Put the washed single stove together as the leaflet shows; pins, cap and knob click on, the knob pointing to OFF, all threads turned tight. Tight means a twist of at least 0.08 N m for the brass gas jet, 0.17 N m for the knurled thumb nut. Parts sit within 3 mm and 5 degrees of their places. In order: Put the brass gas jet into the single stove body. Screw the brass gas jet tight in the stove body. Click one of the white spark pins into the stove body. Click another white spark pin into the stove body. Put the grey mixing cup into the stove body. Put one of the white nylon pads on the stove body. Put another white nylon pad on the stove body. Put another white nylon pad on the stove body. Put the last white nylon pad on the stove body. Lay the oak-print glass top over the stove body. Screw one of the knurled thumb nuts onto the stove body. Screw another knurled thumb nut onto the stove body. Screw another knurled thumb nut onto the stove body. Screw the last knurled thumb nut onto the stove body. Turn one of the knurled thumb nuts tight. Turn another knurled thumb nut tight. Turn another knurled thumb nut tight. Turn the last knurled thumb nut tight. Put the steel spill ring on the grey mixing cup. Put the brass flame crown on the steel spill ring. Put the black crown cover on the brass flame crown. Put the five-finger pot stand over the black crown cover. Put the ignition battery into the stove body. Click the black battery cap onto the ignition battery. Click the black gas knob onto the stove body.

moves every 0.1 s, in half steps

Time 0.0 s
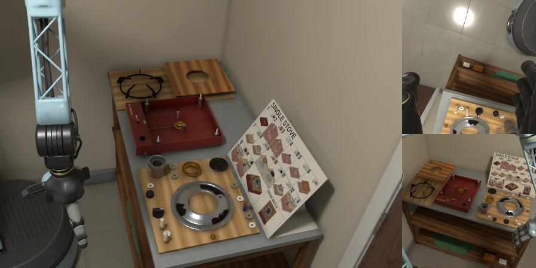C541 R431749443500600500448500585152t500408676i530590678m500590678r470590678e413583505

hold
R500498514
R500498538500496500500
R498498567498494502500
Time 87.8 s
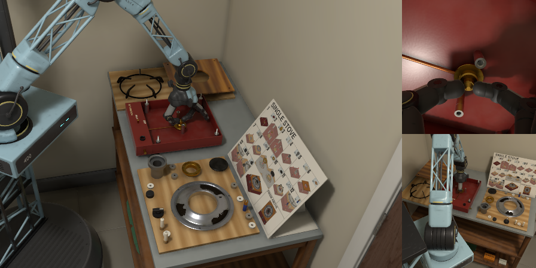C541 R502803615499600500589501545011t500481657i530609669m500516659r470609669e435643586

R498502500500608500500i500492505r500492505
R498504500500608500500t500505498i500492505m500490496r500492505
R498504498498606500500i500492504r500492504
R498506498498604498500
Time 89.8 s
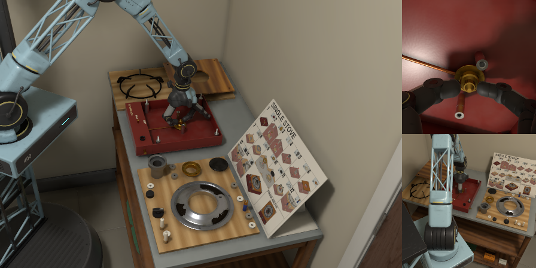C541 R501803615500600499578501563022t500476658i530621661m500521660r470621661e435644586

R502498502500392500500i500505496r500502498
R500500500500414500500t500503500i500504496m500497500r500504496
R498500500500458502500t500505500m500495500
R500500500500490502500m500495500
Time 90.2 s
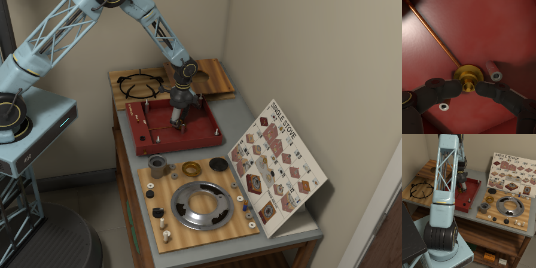C541 R501803615500600499537501593016t500479658i530624657m500518660r470620661e440643579

Rt500504500m500495500
Rt500499500m500499500
Rt500504497i500498502m500492495r500503497
Rt500510494i500494505m500482489r500499500
Rt500515491i500493506m500476484r500496503
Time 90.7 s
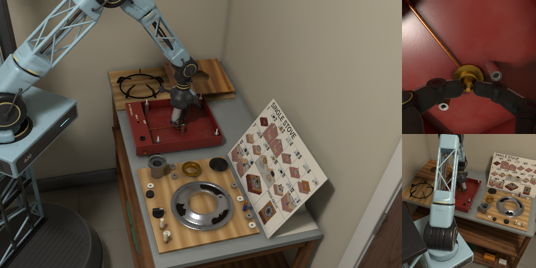C541 R502803615499600499538501593012t500480657i530622659m500515659r470618663e440643578

R500500498500518500500i500492506m500478486r500494504
R500500498500558500500t500515492i500492506m500476486r500496503
R500500498500588498500i500492506r500498502e474500543
R500500500500594498500i500492505
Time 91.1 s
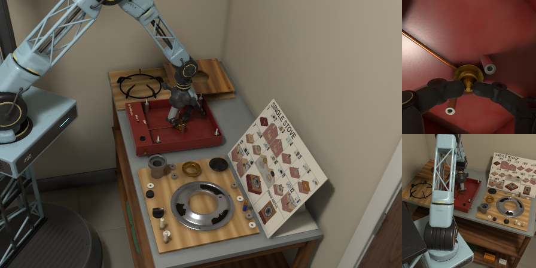C541 R502803615500600499569501572011t500481657i530613666m500515659r470608670e437643583

R500502500500592500500i500492505m500476485r500500499
R500504500500588500500i500492505r500499500
R498504500500582500500i500492505r500496502
R498504502500578500500i500492504r500492504e478508542
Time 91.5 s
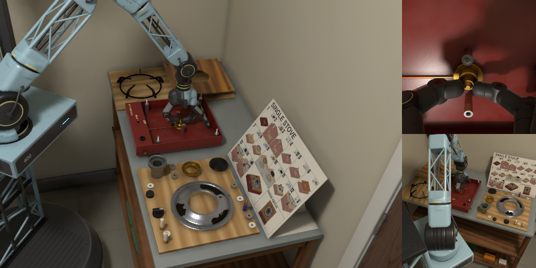C541 R502802614499600500599501514011t500481657i530603672m500515659r470607670e432644591

R498506502500572500500i500493503r500492504
R498506502500566498500i500495502r500493504
R498506502500558498500i500496502r500494503
R498508502498550500500
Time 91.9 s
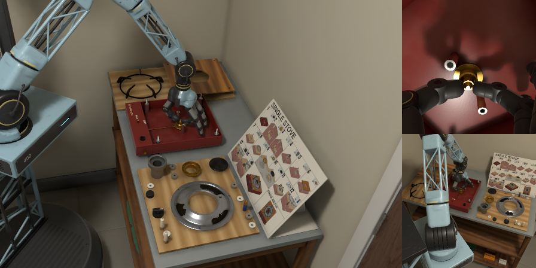C541 R502802614500600500594500465010t500481657i530596675m500515659r470598675e428645598

R498508500498540500500
R498508500500530500500
R498508500500520500500
R498508500500510500500
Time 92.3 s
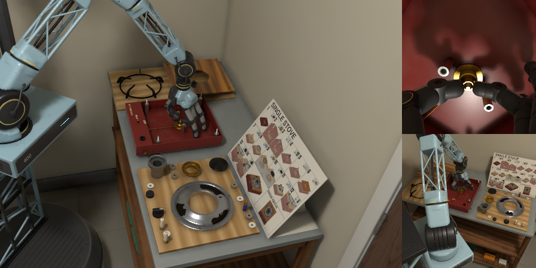C541 R502802615500600500583500444011t500481657i530594676m500515659r470596676e426646601

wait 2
Rt500508496m500486493
Rt500501500m500498500
Rt500499500m500500501
Rm500501500
Rt500498500
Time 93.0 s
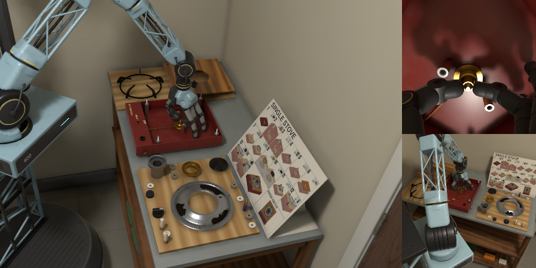C541 R502802615500600500582500443011t500481657i530594677m500515659r470596676e426646601

Rt500498500m500502500
Rt500494500m500505501
Rm500506502
Rt500497500
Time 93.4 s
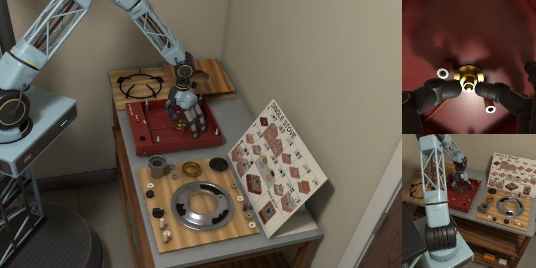C541 R501803615500600500582500443020t500476657i530594677m500519659r470596676e427647601

Ri500507497r500507497
R500488498t500501501i500517491r500517491
R500464498i500517491r500518489
R499438492t500500501i500516490m500501500r500514491
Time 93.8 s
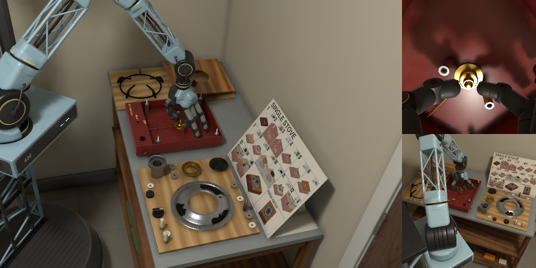C541 R502800614500600500582500443023t500476657i530608670m500522660r470610669e425645600

R496422476i500514490r500511492
R496430448i500510492r500510492e470456464
R495456414500498502500i500508493e485462456
R491482394498496502500r500505496e502468447
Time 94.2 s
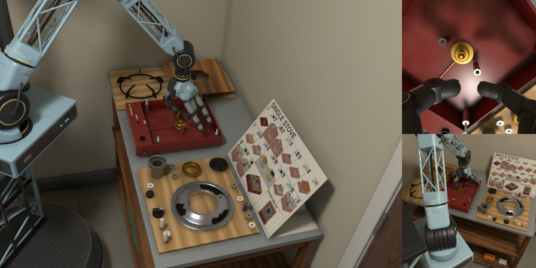C541 R501786604500600500583500444023t500476658i530622660m500522660r470622659e419635592

R492494386e509472444
R490498384500498500500e512478446
R492500386500498500500r500502498
R492500386
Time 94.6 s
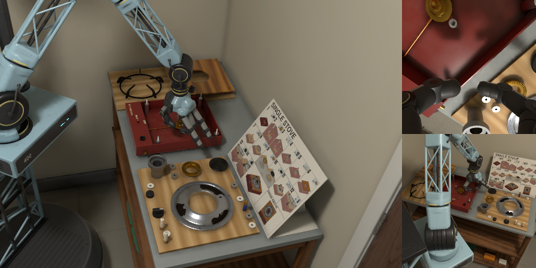C541 R499785578500600500584500445024t500476658i530624657m500522660r470623659e422630579

R492500386498498500500
R490500384
R490500386500498500500r500503497
R492498386500496500500
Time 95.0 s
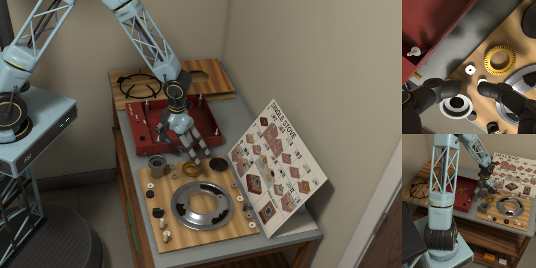C541 R497785553500600500585500447024t500476658i530624657m500522660r470623659e425626566

R490500384
R490500386498498500500e513498453
R490500386498498500500
R491500388
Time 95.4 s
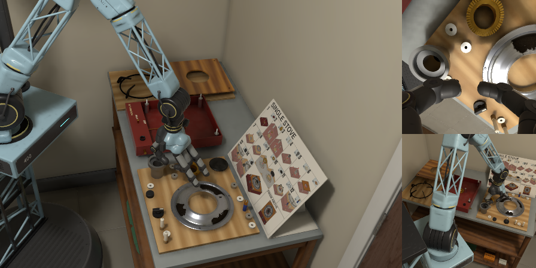C541 R495785528500600500586500449024t500476658i530624657m500522660r470622659e428625554

R490498386500498500500
R490498386
R490500386498498500500
R491504388498498500500
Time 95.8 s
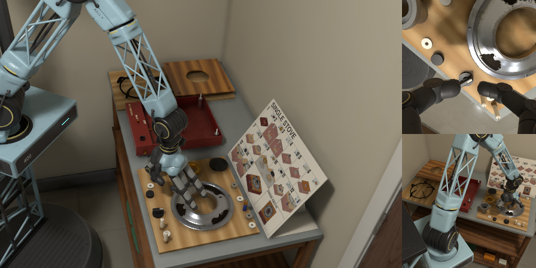C541 R493785503500600500587500450024t500476658i530624657m500522660r470622659e431625540

R491506390498498500500e520512448
R493514406500498500500e523516454
R496526436
R498526464
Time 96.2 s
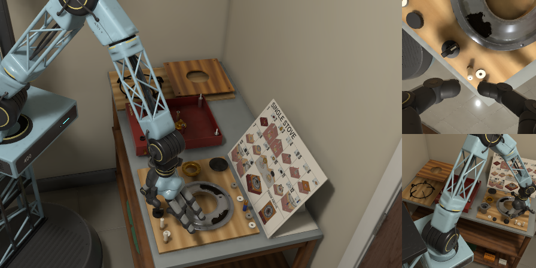C541 R492789484499600501587501451024t500476658i530624657m500522660r470622659e436629529

R498514486
hold
hold
hold
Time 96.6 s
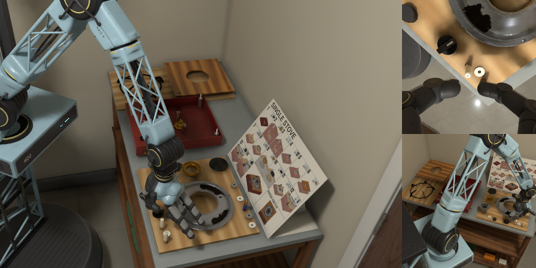C541 R491790482500600500587500451024t500476658i530624657m500522660r470622659e437630528

R500516500
R500534502498500500500
R502546502
R500544502
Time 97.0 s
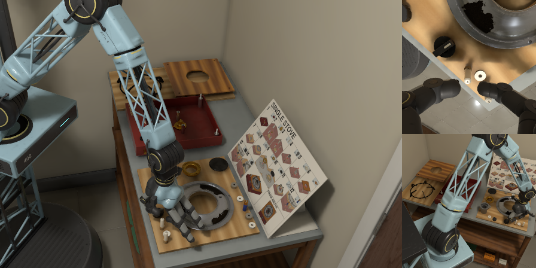C541 R492797482499600499587500451024t500476658i530624657m500522660r470622659e441633527

R500536498
R500530500
R500516500
hold
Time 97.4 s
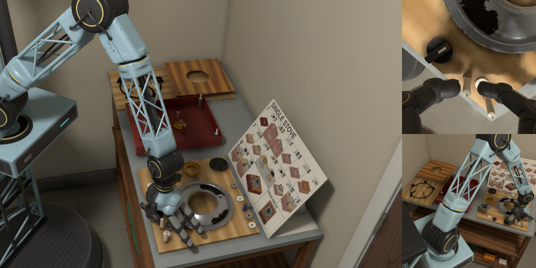C541 R492803482499600499587500451024t500476658i530624657m500522660r470622659e445637525

R498500500
Rt500502500m500498500r500502498
Rt500505500m500495500
hold
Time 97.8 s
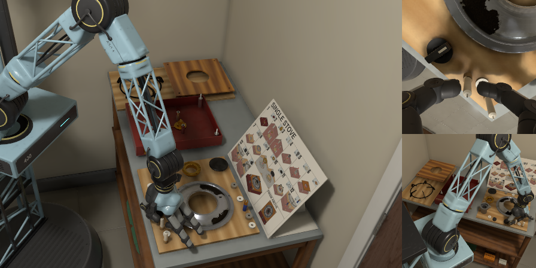C541 R492803482499600499587500451020t500477658i530624657m500521660r470622660e445637525

Rt500504500m500495500
Rt500503500m500495500
Rt500503500m500495500
Rt500503500m500495500
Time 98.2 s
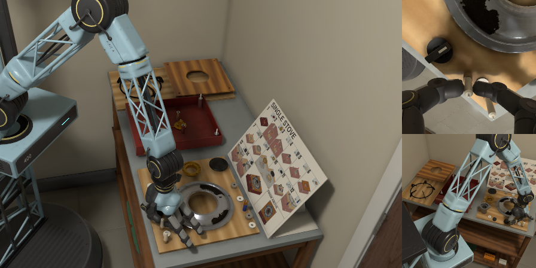C541 R492803482500600499587500451010t500481658i530624657m500515660r470621660e445637525

Rt500499500m500499500
Rt500506496i500497503m500489493r500501499
Rt500513491i500493506m500478485r500498502
R500496500t500519487i500493506m500472479r500494505
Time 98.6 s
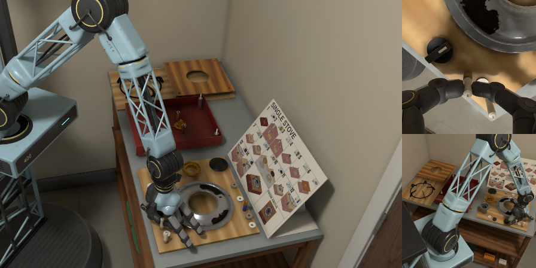C541 R492803482500600499587500451006t500483657i530622660m500512659r470620661e445637525

R500480500t500518489i500492506m500473481r500492506
R500464500t500518489i500492506m500472481r500492506
R500450500i500492506r500494505
R500448500t500518489i500492505r500493504
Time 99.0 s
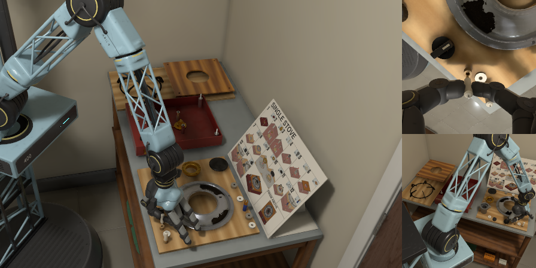C541 R492796482500600499587500451005t500483657i530612667m500512659r470612668e441633527

R500466500i500492505r500496503
R500488500i500493504
Ri500493504
R500500500
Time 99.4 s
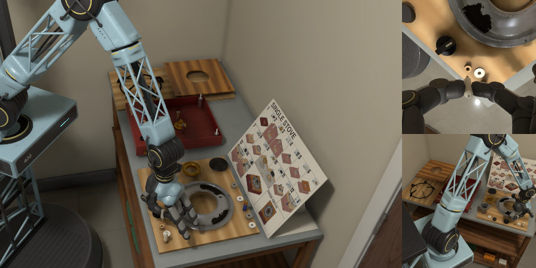C541 R492792482500600499587500451005t500484657i530603673m500512659r470607671e438631528

R500496502i500495502
R502484514500498500500
R503470534500494500500i500496501
R507470568500490498500i500496502
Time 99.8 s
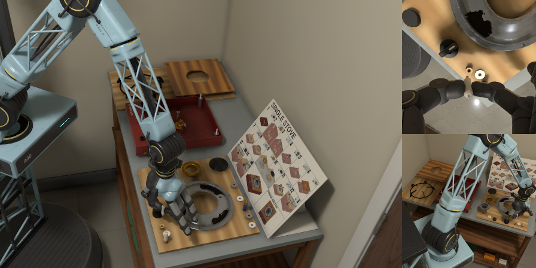C541 R492788486500600499588500453005t500484657i530597675m500512659r470608671e435628530

R511482595500486498500e476482552
R511492612500482500500e483488559
R512498616500482500500
R512500616500482500500
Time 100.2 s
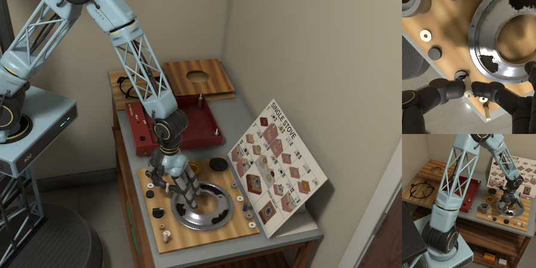C541 R495786508501600499593499464005t500484657i530595677m500512659r470608671e431625542

R512500616500482500500
R512500618502482498500
R512500616502482498500
R512500616500482500500
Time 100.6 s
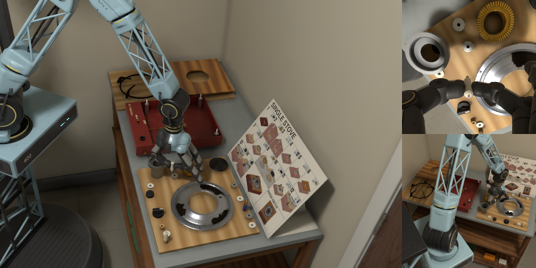C541 R497786534502600499597498477005t500484657i530594677m500512659r470608671e428625553

R512500618500482500500e491506556
R512500618502482498500e490508554
R512500616502482498500
R512500614502482498500
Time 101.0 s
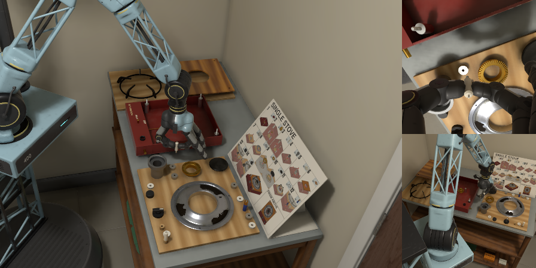C541 R500786560503600499600497491005t500484657i530594677m500512659r470608671e426626565

R512500616502482498500
R512500616502482500500
R514500615502484500500
R514504613502484498500
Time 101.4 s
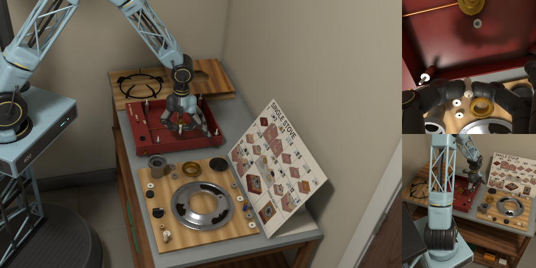C541 R503786585503600500600497504005t500484657i530594677m500512659r470608671e425629575

R511506606500484498500
R507512582500486498500e501522544
R505518556502490498500
R502512528
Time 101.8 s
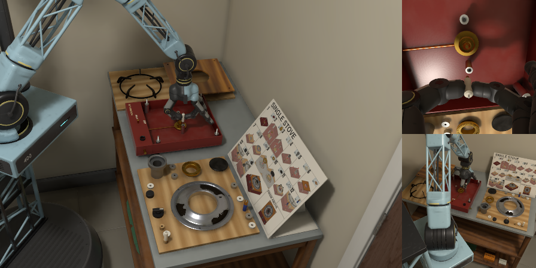C541 R504789604504600500599496514005t500484657i530594677m500512659r470608671e425634584

hold
hold
hold
hold
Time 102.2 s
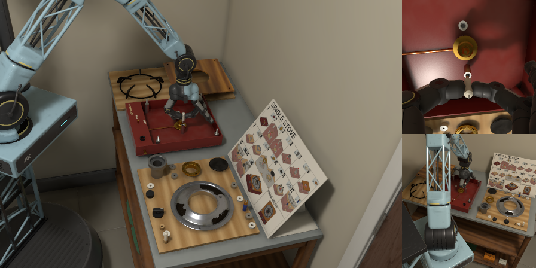C541 R504789605505600501599495515005t500484657i530594677m500512659r470608671e425635585

hold
R502508498
R504518497500500502500
R502520498
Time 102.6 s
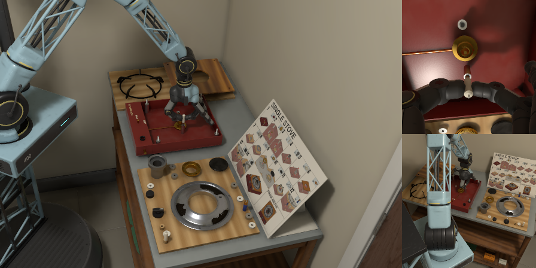C541 R505792604504600501599496515005t500484657i530594677m500512659r470608671e427636585

R500516498
R500508498
R500506500
hold
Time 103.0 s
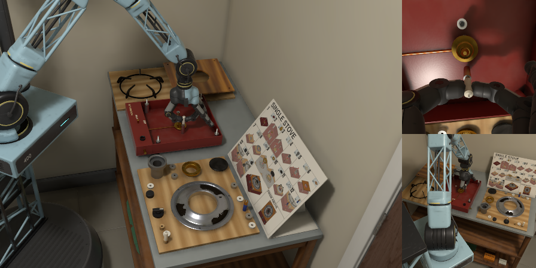C541 R505793604504600501599496515005t500484657i530594677m500512659r470608671e428637585

hold
R500506500500500498500
R500512500
R500516500
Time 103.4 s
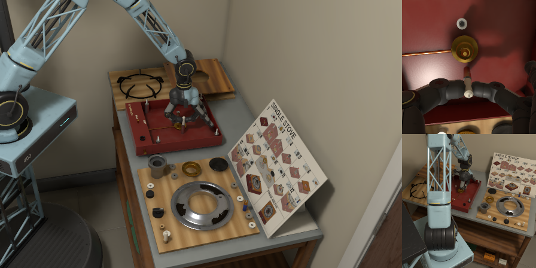C541 R505794604505600501599495515005t500484657i530594677m500512659r470608671e428637585

R500520498500500498500
R500522500
R500520500
R500522500
hold
